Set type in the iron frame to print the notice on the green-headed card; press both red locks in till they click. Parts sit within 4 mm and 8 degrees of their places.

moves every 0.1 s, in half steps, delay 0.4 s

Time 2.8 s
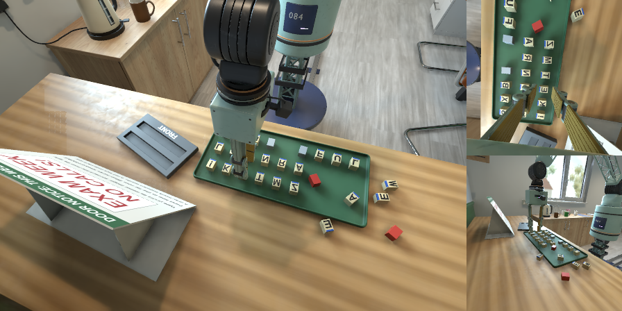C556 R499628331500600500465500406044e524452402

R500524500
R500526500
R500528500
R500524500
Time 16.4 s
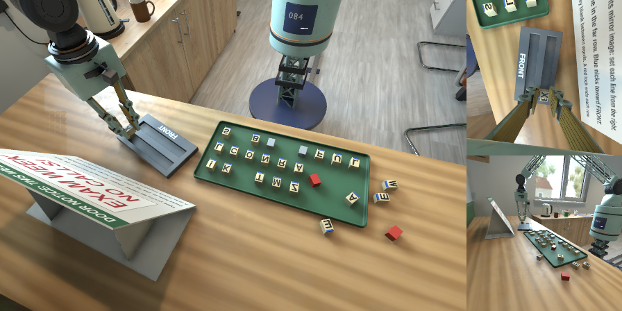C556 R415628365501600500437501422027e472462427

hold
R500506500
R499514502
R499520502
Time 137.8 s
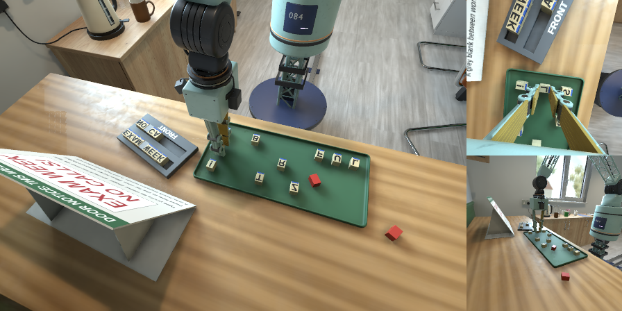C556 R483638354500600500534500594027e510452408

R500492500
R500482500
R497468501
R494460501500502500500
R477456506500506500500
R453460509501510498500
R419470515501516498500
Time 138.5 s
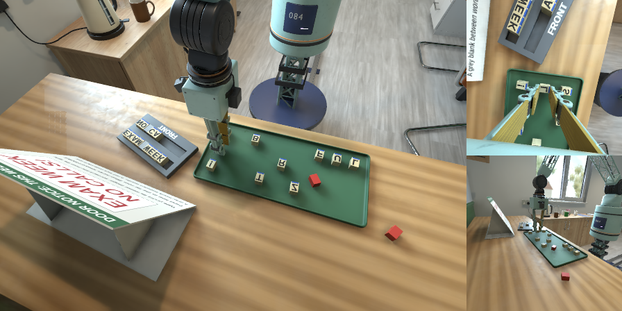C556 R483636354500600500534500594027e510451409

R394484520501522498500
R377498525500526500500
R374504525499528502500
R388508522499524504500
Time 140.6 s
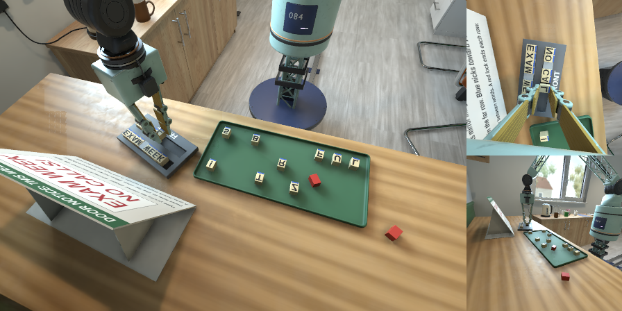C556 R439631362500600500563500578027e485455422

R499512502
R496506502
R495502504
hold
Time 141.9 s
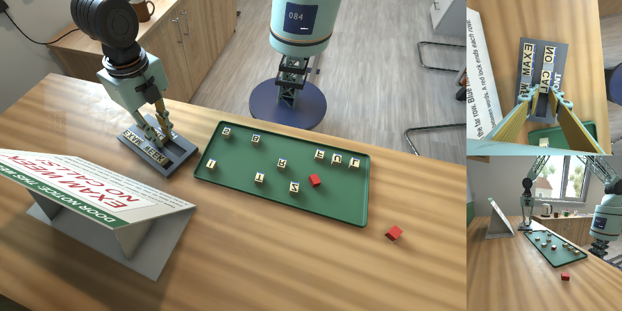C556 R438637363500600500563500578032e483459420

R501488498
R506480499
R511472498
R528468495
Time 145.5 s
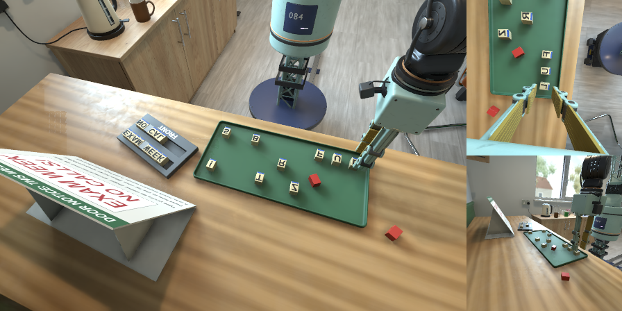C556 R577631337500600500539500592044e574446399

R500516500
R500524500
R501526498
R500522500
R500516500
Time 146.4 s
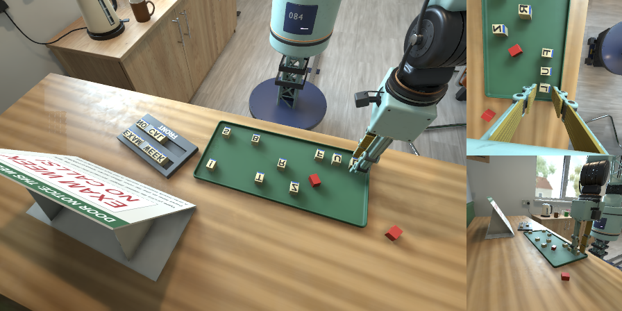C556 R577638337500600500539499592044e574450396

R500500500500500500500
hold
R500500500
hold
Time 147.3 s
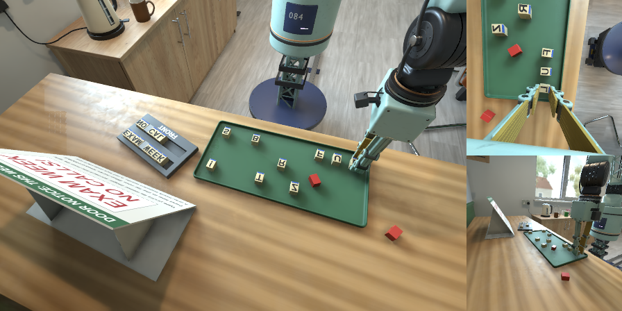C556 R577638337500600500539500592027e574451396

R494464501
R481460504
R461460507503502499500
R430468513503506499500
R403480518500506500500
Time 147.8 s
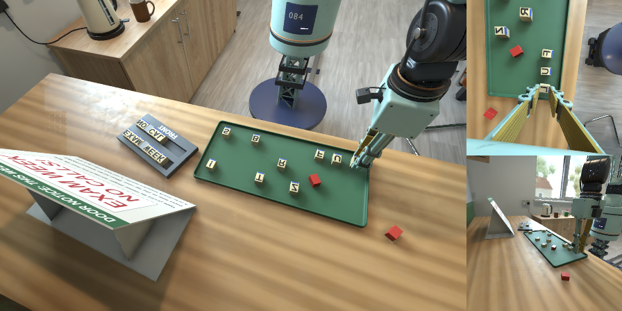C556 R577634337500600499539501592027e574448397

R384490520500506500500
R379496521502508501500
R373500522502508501500
R373500522501508503500
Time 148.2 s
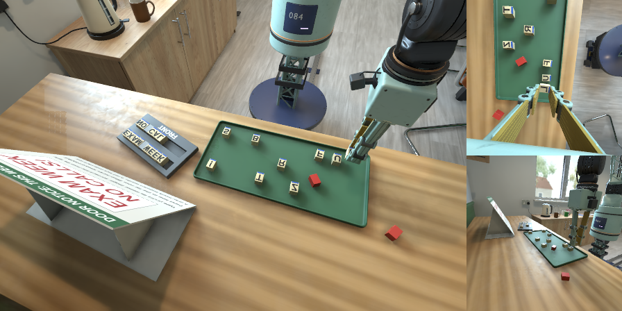C556 R568626338500600500541500591027e568442402

R373502522501508503500
R375502523502508504500
R373500522501508506500
R374500521499506504500
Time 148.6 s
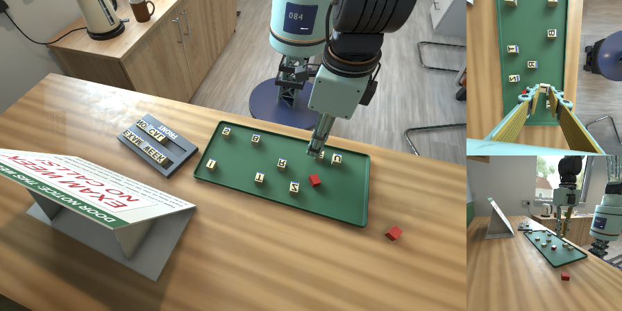C556 R542625343502600500546499589027e550440405

R373500522499506504500
R373502522501508503500
R373500522501508503500
R373500522502508504500
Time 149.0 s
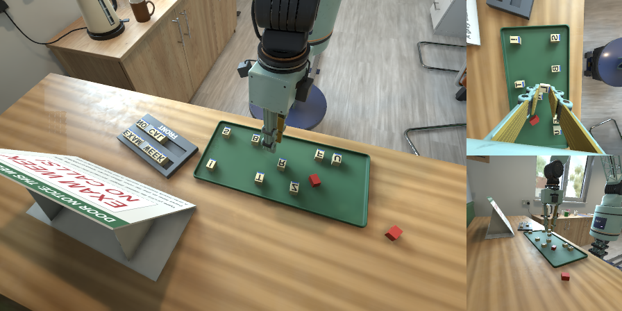C556 R515625347502600500551499586027e532441408

R373500522501508506500
R376504522499508504500
R376508522499506504500
R380508520499506504500
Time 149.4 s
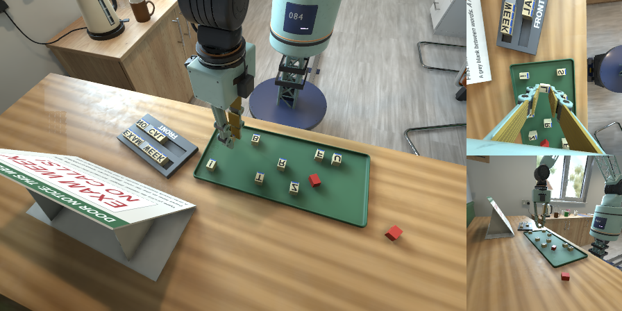C556 R488625352502600500555499583027e514444413

R398510518499506504500
R422512515499506504500
R452510506
R479510503
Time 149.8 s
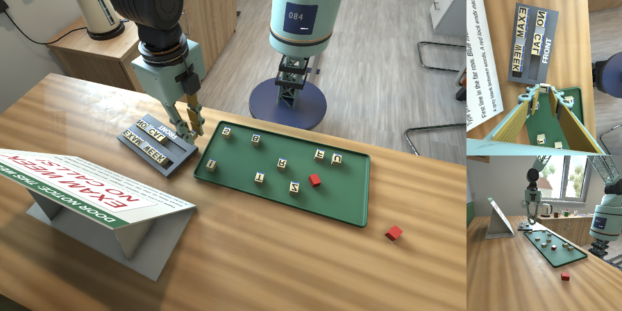C556 R461626356502600500560499580027e498448418

R494510501
R500508500
R501504498
hold
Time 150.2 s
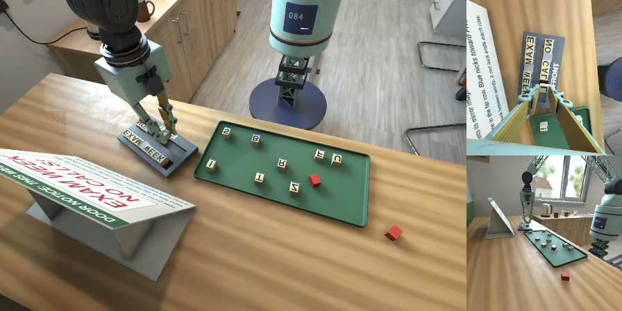C556 R443628359502600500563499578027e488453421

hold
hold
R501506498
R501512498
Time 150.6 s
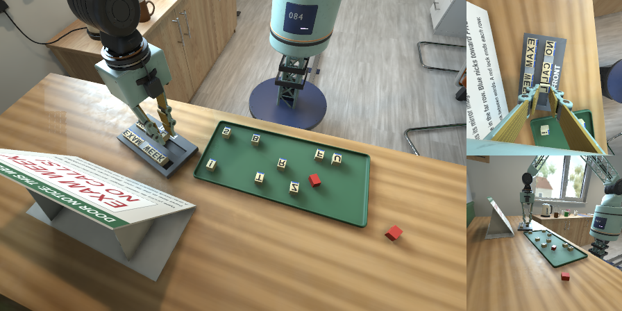C556 R442629359500600500563500578027e487454420

R501520498
R500522500
R500522500
R502518501
R499514502
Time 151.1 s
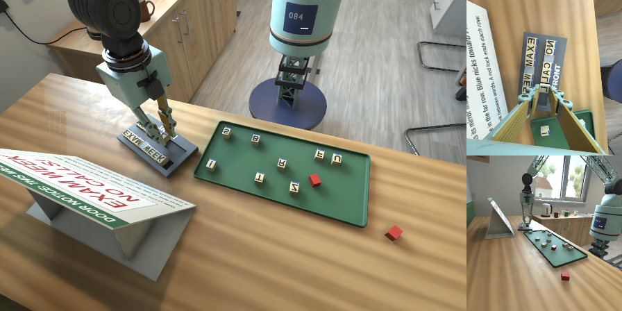C556 R442631359500600500563500578027e487455420

R499512502
R496506502
R495502504
hold
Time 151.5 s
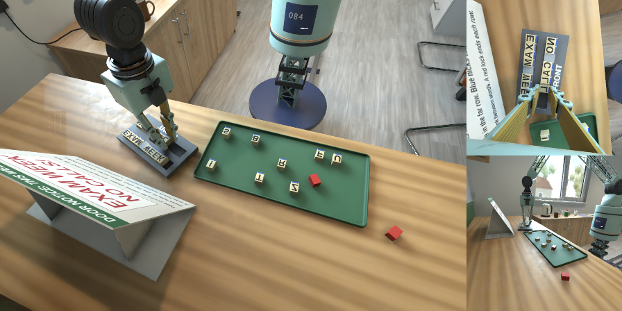C556 R442635359500600500563500578027e486458418

hold
hold
R499502502500500500511
hold
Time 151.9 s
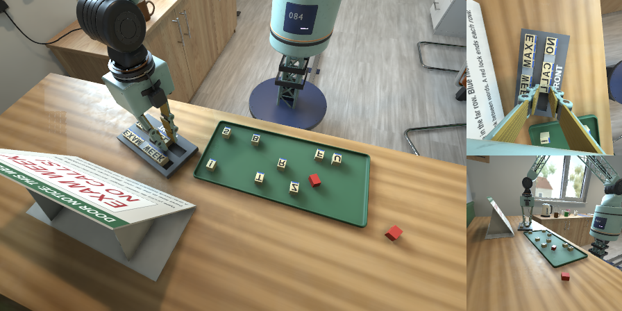C556 R442637360500600500563500578027e485459418

hold
R500500500
R501494498
R501488498
R506478499
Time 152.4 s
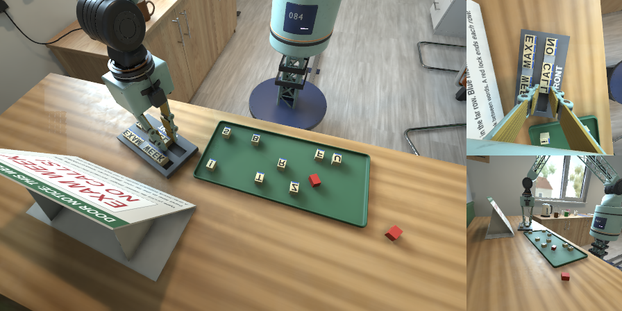C556 R442637360500600500563500578035e485459418

R509472501500498500500
R528468505500494500500
R555468508500488500500
R586474513500484500506
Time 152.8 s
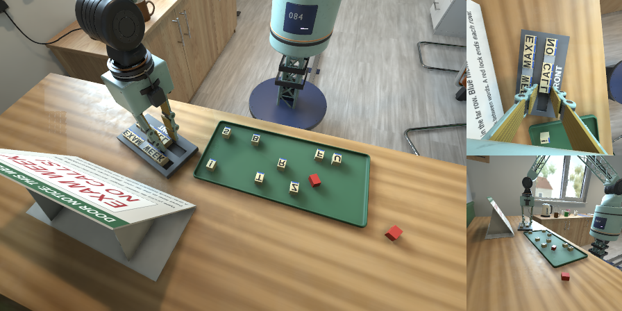C556 R442636360500600500563500578038e486458419

R609486519503478499500
R621496522503476499500
R623502521501476498500
R612506521502476497500
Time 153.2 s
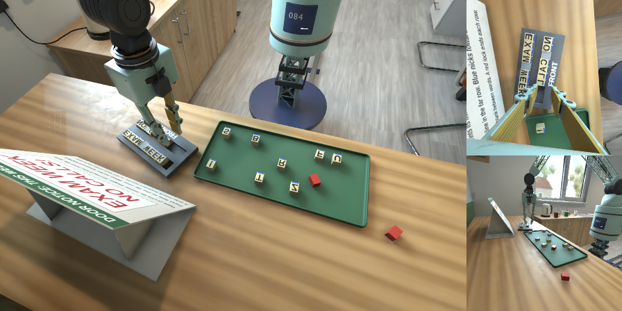C556 R448629361500600499559501581038e490451420

R592510517502480497500
R564512512503486495500
R536512508
R515512503502498497500
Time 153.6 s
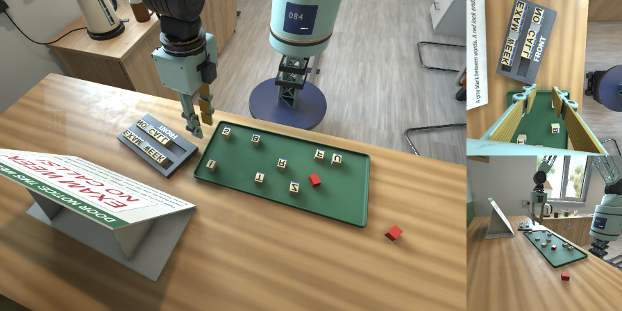C556 R473628365498600499545502590044e505442419

R504512501
R500510500
R498506499
hold
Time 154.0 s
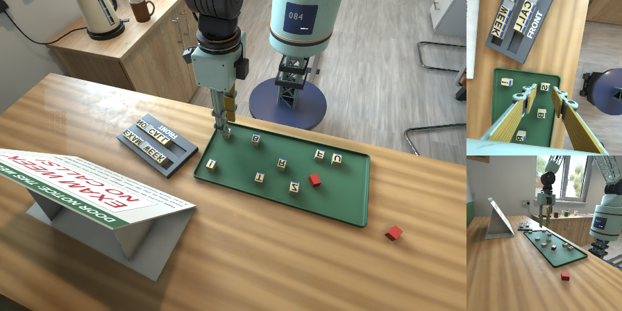C556 R487630368499600500535501594044e512440417

hold
hold
R500508500
R500516500500502500500
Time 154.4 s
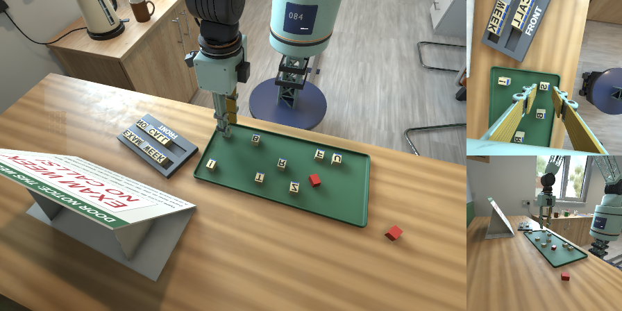C556 R488632369500600500534500594044e512441416

R500524500
R500526500
R500522500
R500514500
R500506500
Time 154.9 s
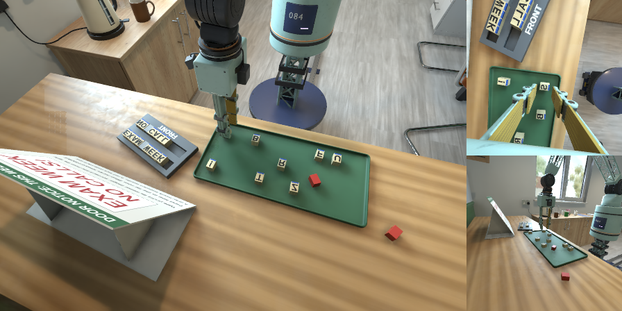C556 R488633368500600500535500594044e511443415

hold
hold
R500498500500500500473
hold
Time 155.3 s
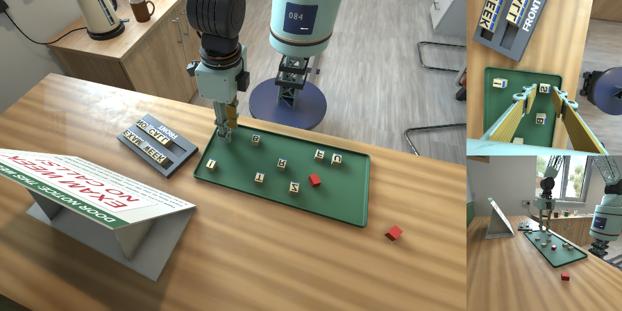C556 R488638368500600500535500594044e510446413

hold
hold
hold
hold
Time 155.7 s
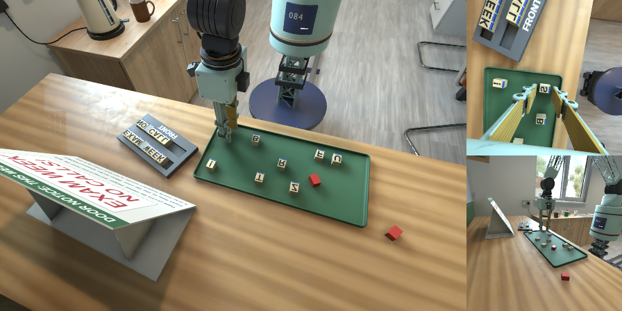C556 R488638368500600500535500594042e510446413

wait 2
R500492500
R500482500
R500470500
R494462498500502500500
R477458494501506498500
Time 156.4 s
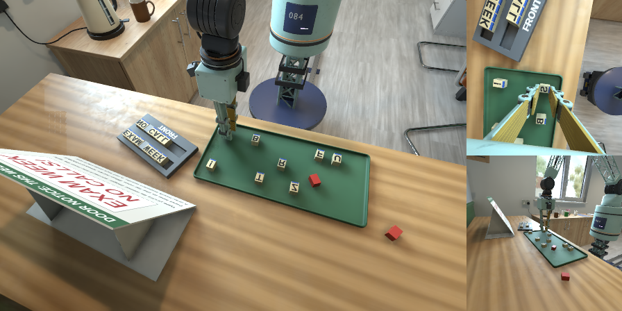C556 R488638368500600500535500594027e510446413

R456460487501510498500
R425472478501516498500
R397482470500522500500
R380496466500526500500
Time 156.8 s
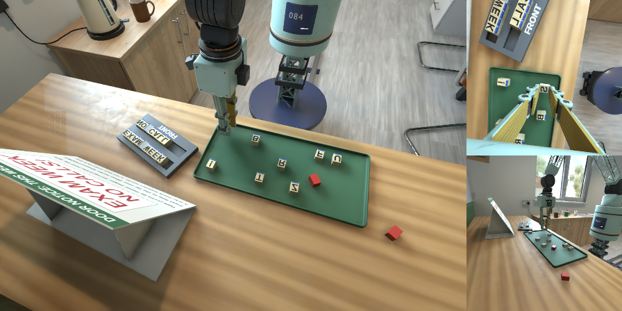C556 R488632368499600500536500593027e512442416

R377506467499526502500
R391510471497524505500
R412512476497518505500
R445512484497512505500
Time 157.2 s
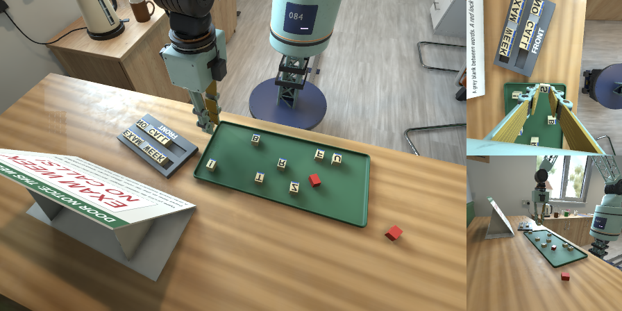C556 R473625364501600501546499589027e505442419

R471514492498506506500
R489512498
R498510499
R503508499
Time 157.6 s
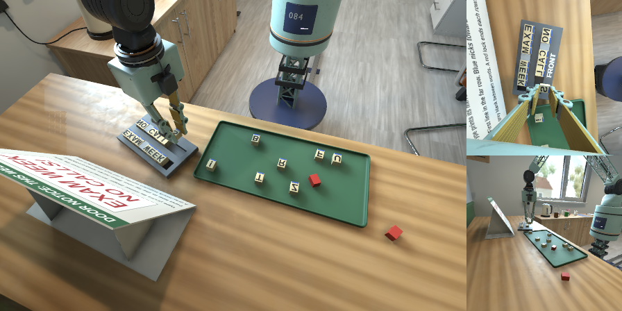C556 R450626357502600501561498580027e492452419

hold
hold
hold
R500506500
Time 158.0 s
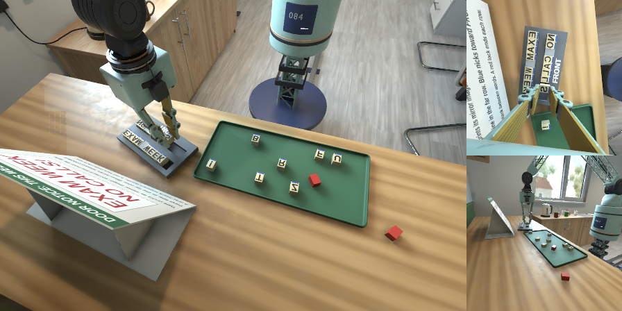C556 R446629356500600500563500578027e490454418

R500512500
R498518499
R500520500
R500520500
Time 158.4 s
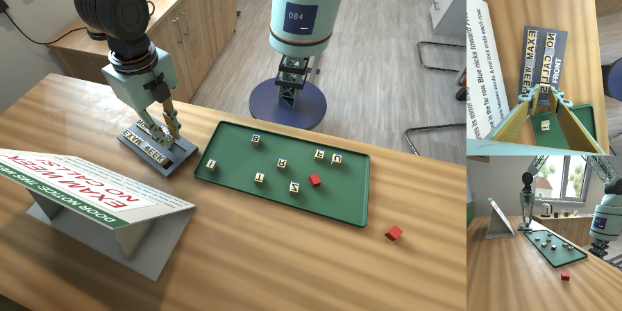C556 R446630356500600500563500578027e490454418

R500518500
R500514500
R499512502
R496506502
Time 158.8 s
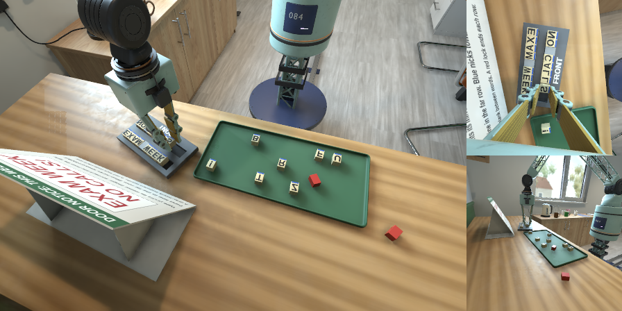C556 R446633356500600500563500578027e489457417

R495502504
hold
hold
hold
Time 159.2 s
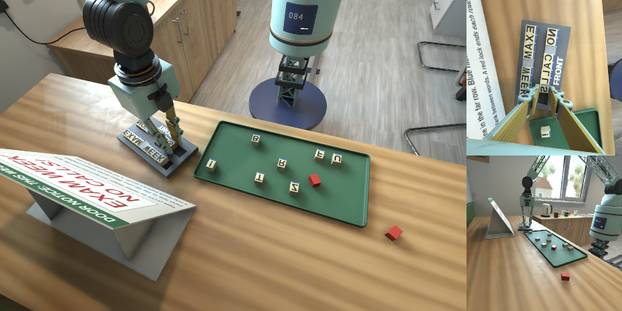C556 R446636356500600500563500578027e488459416

R500502500500500500511
hold
hold
hold
R500494500
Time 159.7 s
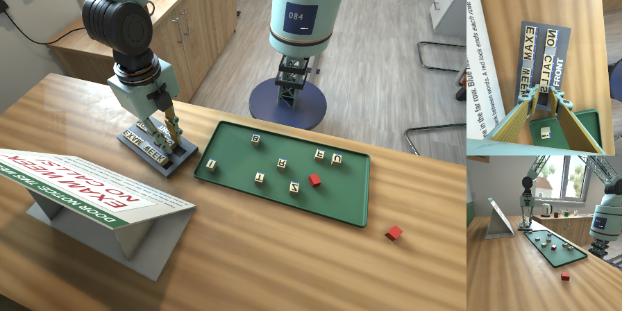C556 R446636357500600500563500578027e488459416

R500488500
R504478498
R509470494500498500500
R528468483500492500500
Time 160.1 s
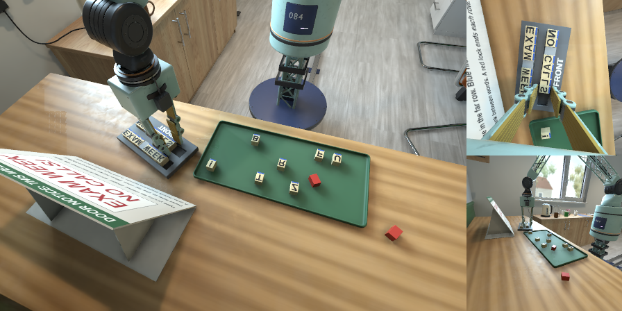C556 R446637357500600500563500578038e488459416

R555472470500486500500
R581480456501480498506
R601490445503474499500
R602502444500474500500
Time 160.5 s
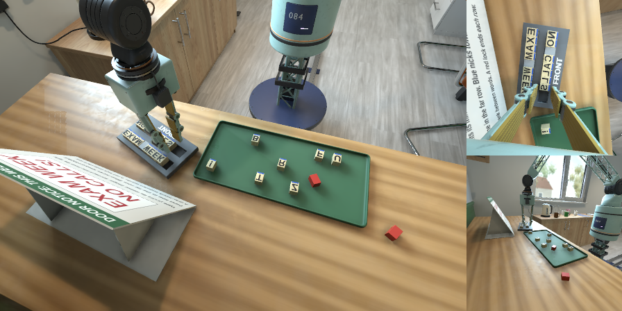C556 R446632356500600500562500578038e490456417

R590508450500478500500
R563508465499484497500
R536512479499490497500
R514512490
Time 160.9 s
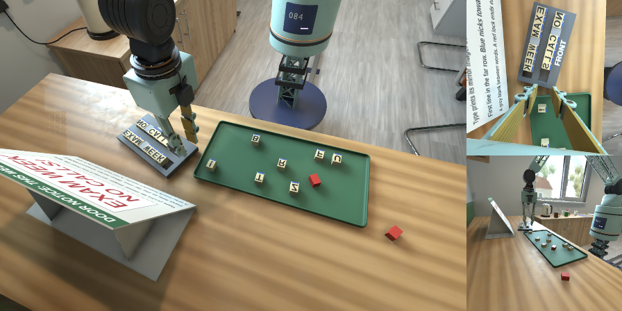C556 R462628348500600500550500586043e501453413

R504512498
R500508500
hold
R500502500
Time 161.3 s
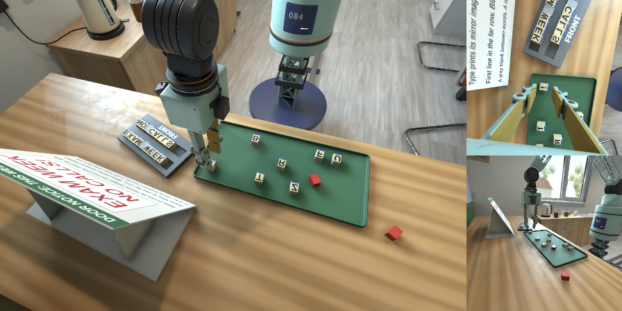C556 R477630340499600501539500592044e510454407

hold
hold
hold
R498506499500498500500
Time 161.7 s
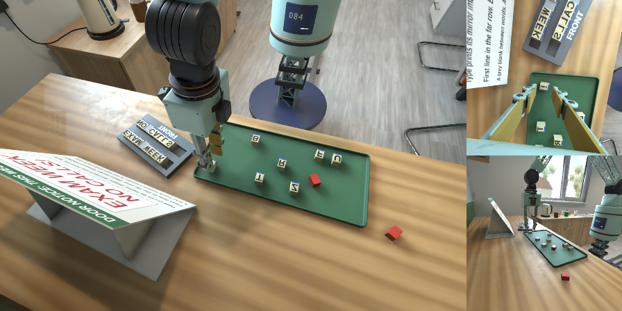C556 R478631339500600500539500592044e510455406

R500516500
R500524500
R500526500
R500522500
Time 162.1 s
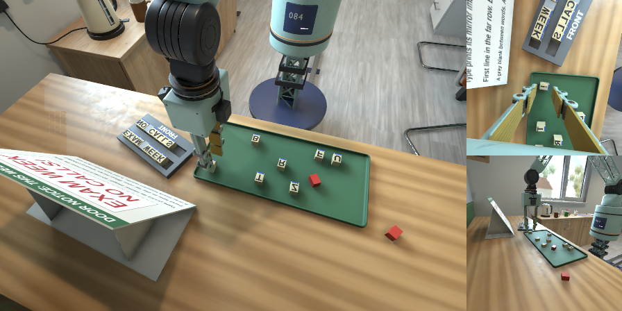C556 R478632339500600500538500592044e510455406

R500516500
hold
hold
R502500501500500500473
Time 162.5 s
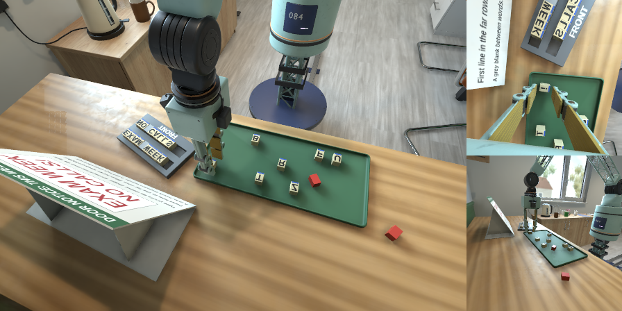C556 R478637339500600500538500593044e509458404

hold
hold
hold
hold
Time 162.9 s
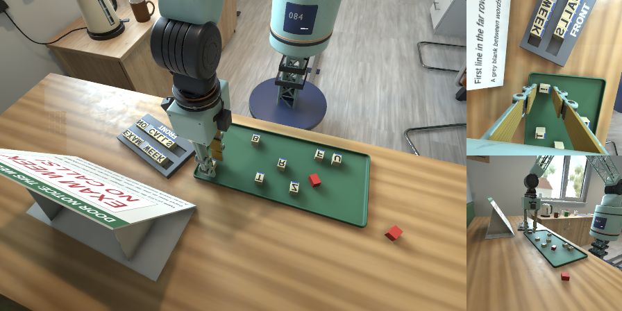C556 R478638339500600500538500593044e509460404

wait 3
R500492500
R500480500
R497468501
R493462503500502500500
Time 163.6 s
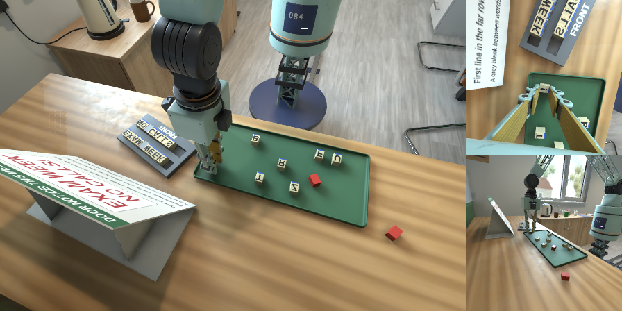C556 R478638339500600500538500593027e509460404

R478460511501506498500
R458462522501512498500
R429476536501522498500
R408490546500528500500
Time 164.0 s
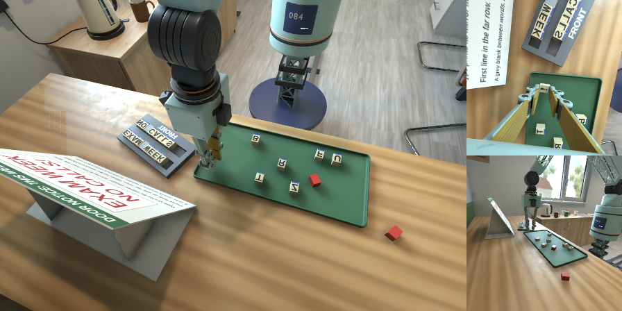C556 R477633339500600500538500593027e509457405

R405500547500528500500
R417506543502524501500
R444510529501516503500
R470512516501508503500
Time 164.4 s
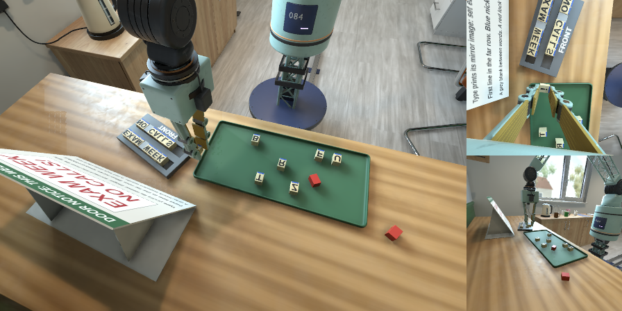C556 R466627345500600500549500587027e505452411

R491510506502504504500
R499510502
R501506498
hold
